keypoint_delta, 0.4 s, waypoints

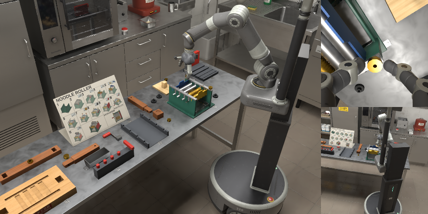R 197 1091 1883, 0 100 0, -14 0 99, 30, tips 0 -28 176, 30 122 159, 0 26 178, -30 123 158. Base. Camera 2115, 0 59 81, 100 -1 0

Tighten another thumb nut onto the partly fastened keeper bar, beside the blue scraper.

R501500500537501518462501482t500500500i500502498m500500500r500502498 B500500500
